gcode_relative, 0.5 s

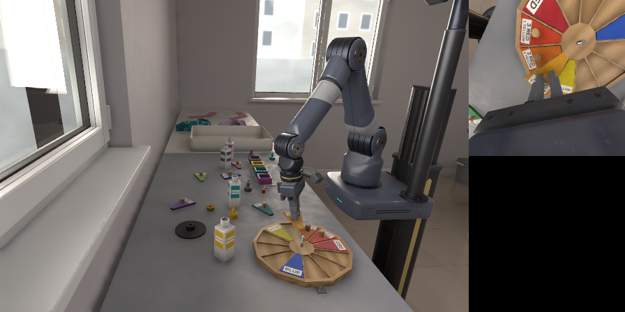R 391 230 74, -17 4 -98, 52 85 -5, 14. Base. Camera 678 1009 531, -11 -94 -32, -99 10 3

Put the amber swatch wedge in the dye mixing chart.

G91 G1 X-0.1 Y0.0 Z-20.7 A-0.2 B-0.3 C0.3 S0.3
